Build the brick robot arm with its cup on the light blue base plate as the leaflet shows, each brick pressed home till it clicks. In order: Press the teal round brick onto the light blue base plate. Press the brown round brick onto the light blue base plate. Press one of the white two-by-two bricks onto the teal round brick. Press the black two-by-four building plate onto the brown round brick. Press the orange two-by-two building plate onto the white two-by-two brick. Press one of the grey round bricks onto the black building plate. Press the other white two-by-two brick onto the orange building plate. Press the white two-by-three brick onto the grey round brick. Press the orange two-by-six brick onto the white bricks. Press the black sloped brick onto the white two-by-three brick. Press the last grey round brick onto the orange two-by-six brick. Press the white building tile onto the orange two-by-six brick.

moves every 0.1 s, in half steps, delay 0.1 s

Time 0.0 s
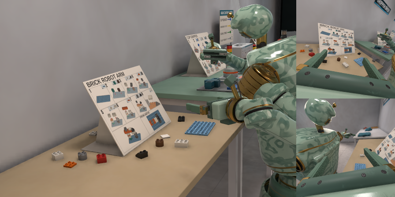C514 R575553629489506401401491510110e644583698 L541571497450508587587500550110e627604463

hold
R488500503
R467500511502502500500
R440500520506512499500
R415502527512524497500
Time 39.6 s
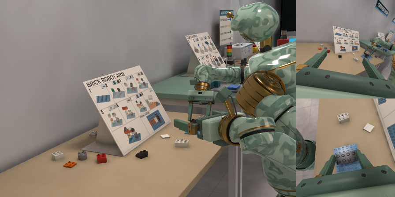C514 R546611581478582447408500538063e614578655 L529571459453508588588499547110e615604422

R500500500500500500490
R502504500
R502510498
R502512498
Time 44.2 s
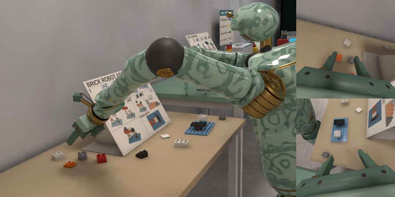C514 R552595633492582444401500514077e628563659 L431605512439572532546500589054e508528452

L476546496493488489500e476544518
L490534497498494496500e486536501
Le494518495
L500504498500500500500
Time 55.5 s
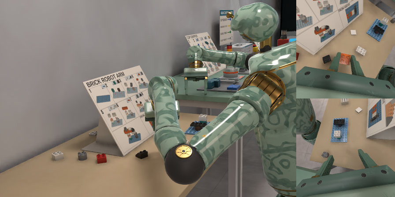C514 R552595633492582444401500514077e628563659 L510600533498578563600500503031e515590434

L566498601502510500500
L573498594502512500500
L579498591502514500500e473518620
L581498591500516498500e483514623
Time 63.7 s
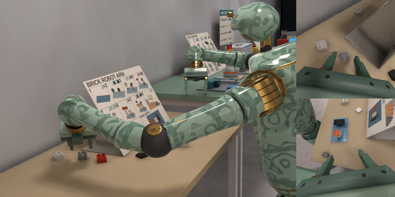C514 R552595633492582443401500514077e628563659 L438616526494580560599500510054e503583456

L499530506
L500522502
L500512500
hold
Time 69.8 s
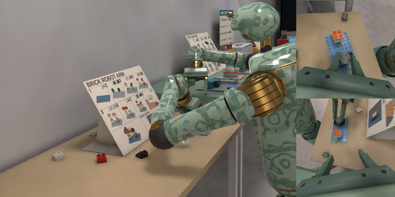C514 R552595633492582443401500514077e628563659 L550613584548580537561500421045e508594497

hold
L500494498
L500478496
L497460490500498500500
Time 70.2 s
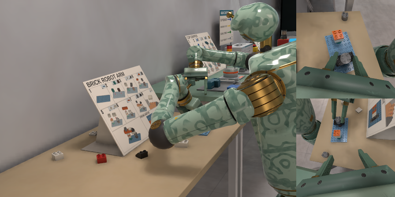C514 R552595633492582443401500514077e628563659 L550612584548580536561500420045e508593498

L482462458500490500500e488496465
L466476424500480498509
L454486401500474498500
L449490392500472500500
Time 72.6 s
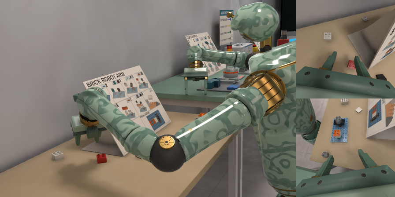C514 R552595633492582444401500514077e628563659 L438607519473578556590499544054e506585448

L388516533500472502500
L407520528502476502500
L442522518500484504500
L473522509
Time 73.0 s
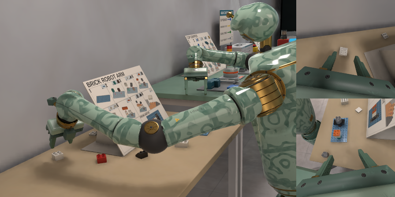C514 R552595633492582444401500514077e628563659 L417611526464578551580498559054e500581466

L492514503
L498504502500498502500
hold
hold
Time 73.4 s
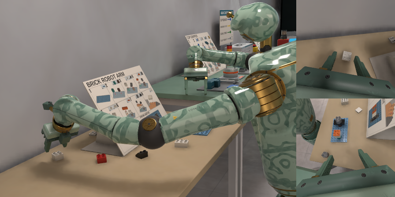C514 R552595633492582443401500514077e628563659 L415614526462578549579500561054e500581468

L501498508
L500502516500502500500
L498514520
L498528518502502500500
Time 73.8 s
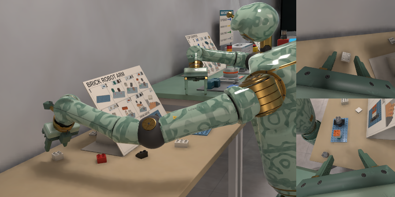C514 R552595633492582443401500514077e628563659 L415614528462578550579500561054e500581470

L499534510
L500532504
L502522500
L502512500
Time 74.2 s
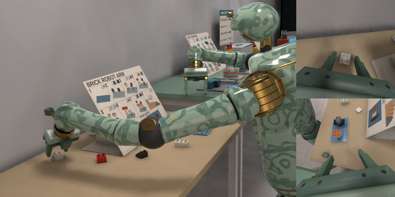C514 R552595633492582443401500514077e628563659 L414621530462578551580500560054e501583472

L500504498
hold
hold
L502498498500500500474
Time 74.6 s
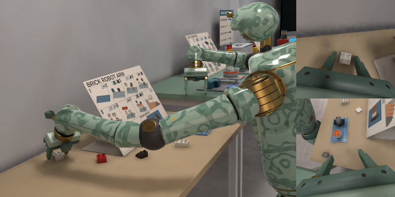C514 R552595633492582443401500514077e628563659 L414622530462578551580500560054e501584472

hold
hold
L500500500
hold
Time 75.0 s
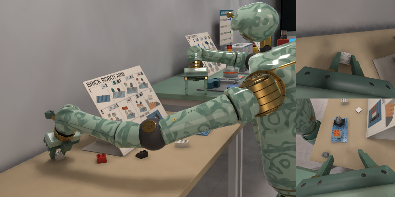C514 R552595633492582443401500514077e628563659 L414622530462578550580500560031e501584472

hold
hold
hold
L504478498
L511456495500502500500
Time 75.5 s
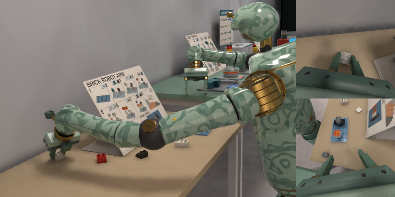C514 R552595633492582443401500514077e628563659 L414621530462578550580500560031e501583472

L538442480500506500500e508508446
L570448463500508500500e517522411
L589460453500510500500
L597470454500514500500
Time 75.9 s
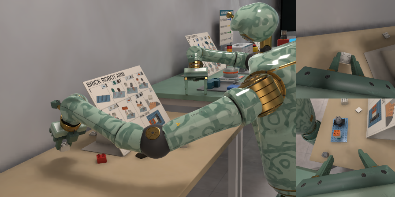C514 R552595633492582443401500514077e628563659 L426611524464577552582500557031e504586455

L603478456500516498500
L605480461500516498500
L606482467498516498500
L609484473498518498500
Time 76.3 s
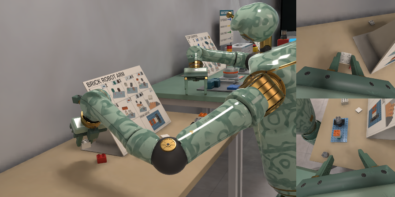C514 R552595633492582443401500514077e628563659 L448606515469578555588500548031e512586436

L612486484500520498500e541490436
L613486496500520498500
L611488514500522498500
L610488528500522498500
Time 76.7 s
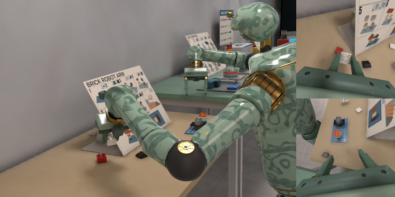C514 R552595633492582443401500514077e628563659 L471603514477578559593500536031e520584424

L604490545500522498500
L598490559500524500500
L589492570500524500500
L582494577500522498500
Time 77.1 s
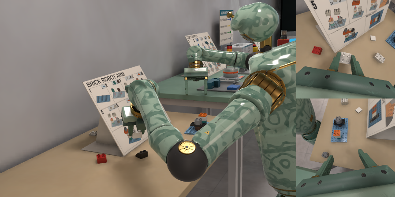C514 R552595633492582443401500514077e628563659 L491601526487578561598500520031e518586428

L576494582500520498500
L570494586500520500500
L569494590500520500500
L567494589500518498500
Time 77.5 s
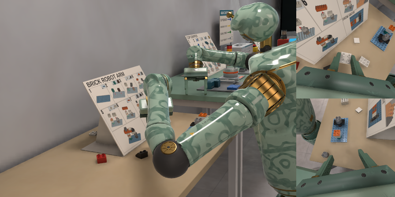C514 R552595633492582444401500514077e628563659 L506600544496578562600500506031e509590445

L565496587502518498500
L565496587502520500500e481514603
L567498587500520500500
L567498589500520500500
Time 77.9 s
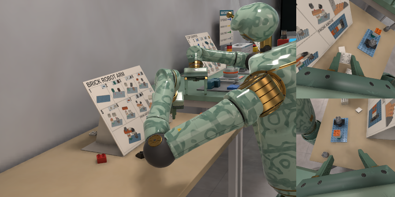C514 R552595633492582444401500514077e628563659 L520600563505578562600500492031e504592467

L570498586502518500500
L572498584502518500500
L574500582502520500500
L576502578500520500500
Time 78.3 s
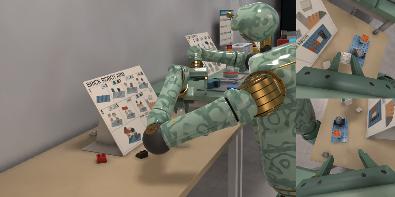C514 R552595633492582444401500514077e628563659 L535600581514578561598500478031e505591488

L580504577500520498500e527506591
L579506571502520498500e533508584
L574510560502518500500e533506570
L561512549502516500500
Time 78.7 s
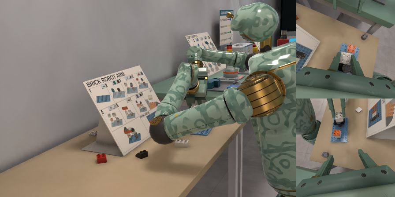C514 R552595633492582443401500514077e628563659 L551601596522578558593500464031e511591506

L537516528
L515518512
L504512500
hold
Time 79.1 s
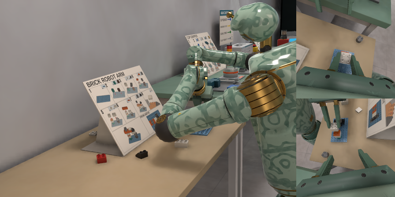C514 R552595633492582443401500514077e628563659 L556605600525578557592500461031e514593510

hold
hold
L501500508500502500490
L505504515
L505506515500500500500
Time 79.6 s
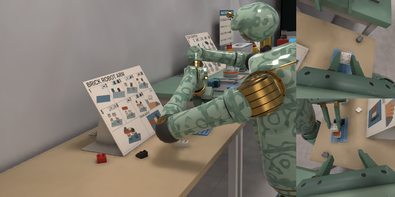C514 R552595633492582443401500514077e628563659 L557605601525578557592500460030e514593511

L503508510
L502508504
L502508502
L500508500
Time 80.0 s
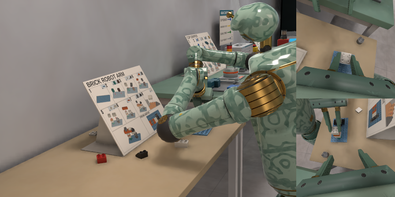C514 R552595633492582443401500514077e628563659 L557607603525578557592500460030e515594511

L500510498
L500516498
L500520498
hold
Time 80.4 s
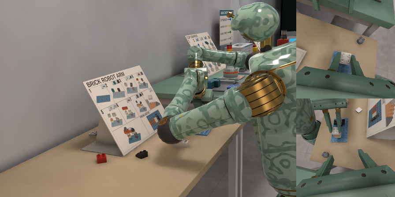C514 R552595633492582443401500514077e628563659 L557608603525577558592500460030e515595510

hold
L500512498
L500508498496500502515
hold
hold
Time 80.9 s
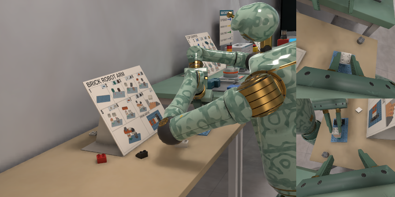C514 R552595633492582443401500514077e628563659 L557609603525577558592500460045e515596510

hold
R502494498 L502494498
R500482500 L500474498
R500466500 L496454496500498500500
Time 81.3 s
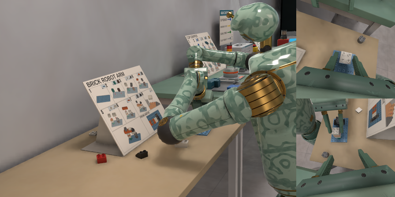C514 R552594633492582443401500514077e628563659 L557608603525578557592500460045e515594511

R500448498 L477440473500488500500
R502438498 L453440447498476500500
R500446498 L433454427498470500500e452462437
R500462498 L424472420496466502500
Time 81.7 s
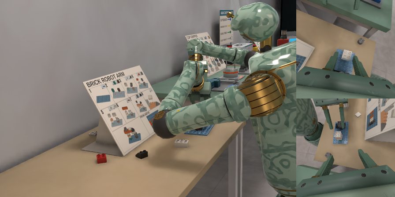C514 R552583633492582444401499514077e626558659 L550597595518578559596500471045e508587504

R500480498 L420484415496466502500
L421490413496466500500
L421496413496468500500
L421498413496468500500
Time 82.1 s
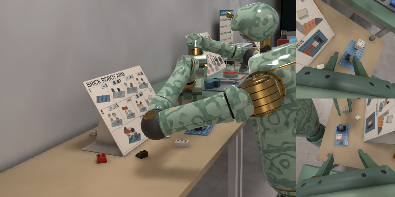C514 R552580633492582443401500514077e625557659 L534594578503580560600499495045e501583485

L423500414496470502500
L423504414496472502500e500500403
L423506414496474500500e508504402
L421506413496476500500
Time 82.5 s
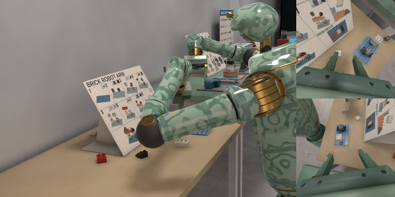C514 R552580633492582443401500514077e625557659 L517594560491581558599500516045e501583465

L424506416496482500500
L432506423498486500500
L448504438498490500500
L464502456
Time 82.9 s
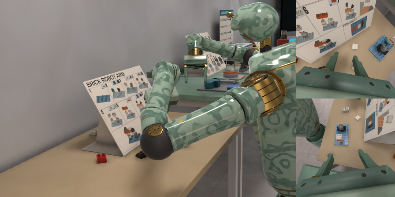C514 R552580633492582443401500514077e625557659 L502595543484582555596499528045e505582447

L482502478
hold
hold
L500498500
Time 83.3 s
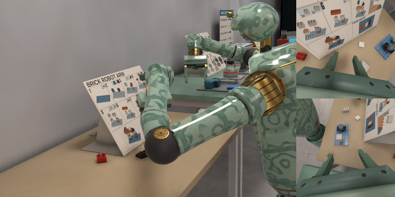C514 R552580633492582443401500514077e625557659 L499596539484582554596500529045e507582444

hold
B499496503
B497489509
B495481516
B494473522
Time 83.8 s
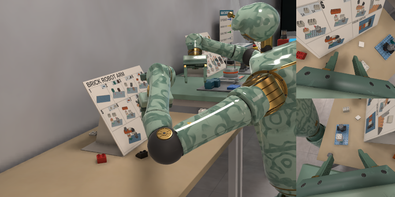C514 R552580634493582443401500512077e625557662 L501596539482582554595500532045e511582444

B492465528
B491459534
B490454538
B489448542
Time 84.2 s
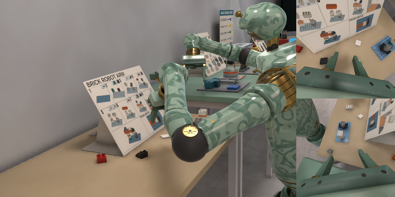C514 R551580639499582443400500502077e621557673 L510596539477582552591500540045e529582446

B488444546
B488442547
B488441548
B488441548
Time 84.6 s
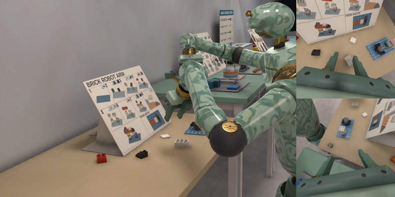C514 R550580645506582443401500488077e614557689 L522596541470582548585500553045e554582451

B488442548
B488444546
B489447543
B490452539
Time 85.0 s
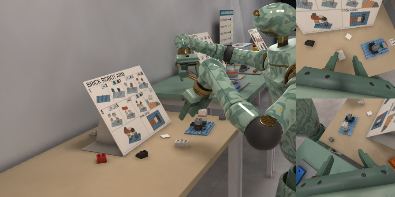C514 R548580652514582445403500475077e606557704 L534596545464582544577500564045e578582460

B491458534
B492465529
B493472523
B495479517
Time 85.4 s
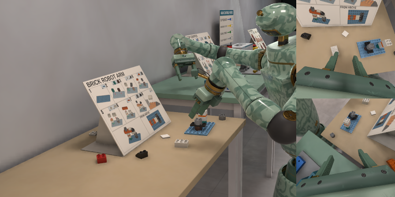C514 R546580656519582446406500467077e599557713 L542596548460582541571500570045e593582467

B497488510
hold
hold
hold
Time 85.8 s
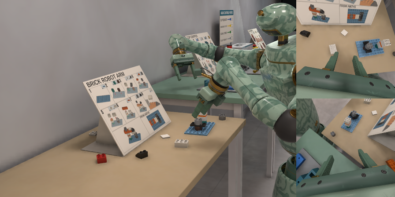C514 R545580656520582446406500465077e597557714 L543596548460582540570500571045e596582469

hold
hold
hold
L486510495500498500500
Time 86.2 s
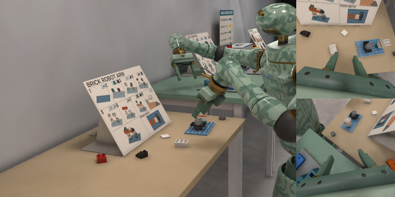C514 R545580656520582446406500465077e597557714 L543596548460582540570500571045e596582469

L469522487500494500500
L456530481500480500500
L454532479500466500509
L460532480500456500500
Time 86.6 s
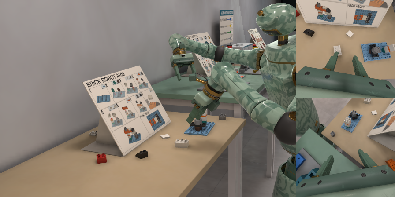C514 R545580656520582446406500465077e597557714 L535602545455583534560499580045e596584470

L470532483500452500500
L477534486500454500500
L483536490500460502500e491500509
L491534493500474502500e496494502
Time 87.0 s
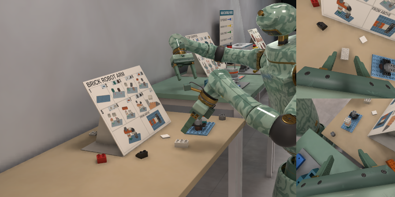C514 R545580656520582446406500465077e598557714 L530610542447583518531500595054e594586472

L498528496e502498496
L502518498500498500500
hold
hold
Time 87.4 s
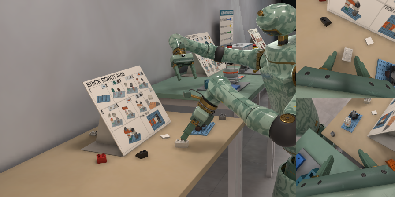C514 R545580656520582446406500465077e597557714 L529614542446583515527500596054e594586472

hold
L495512510500502498500e494498503
L490528517500506498500e491498507
L490534515e495504506
L495530508
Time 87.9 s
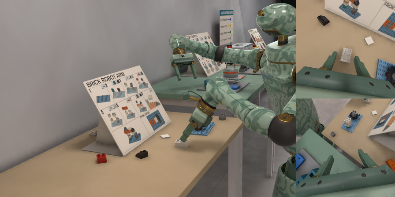C514 R545580656520582446406500465077e597557714 L528617544447583516529500596054e593586473

L500522502
L500512500
hold
hold
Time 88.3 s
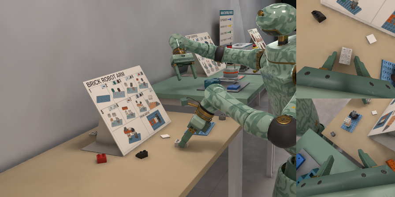C514 R545580656520582446406500465077e597557714 L527622544447583516529500596054e593588473

L502498500500502500475
hold
L502498500500500500500
L500498500500500500497
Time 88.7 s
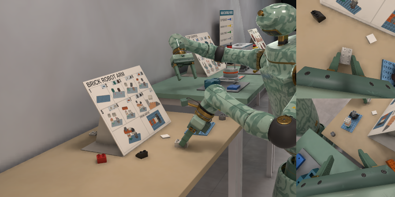C514 R545580656520582446406500465077e597557714 L528622544447583517530500595031e593588473

hold
hold
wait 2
L502478500
L504456502500502500500
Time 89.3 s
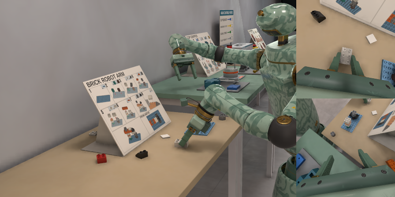C514 R545580656520582446406500465077e597557714 L527620544447583517530500595031e593587473

L510436515500516500500
L515432528500530500500
L518440538500544500500
L522454544500550500500
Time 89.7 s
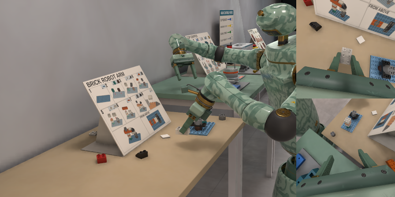C514 R545580656520582446406500465077e597557714 L530607549452583527548500588031e590581473

L523466547500554502500
L525474547500554502500
L525480547500554500500
L525486545500554500500
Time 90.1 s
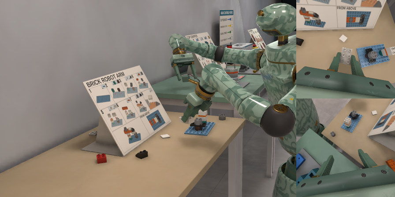C514 R545580656520582446406500465077e597557714 L535601559465583544578500562031e588579475

L525488545500554500500
L528490543500552500500
L528492543498552500500
L526494543498554500500
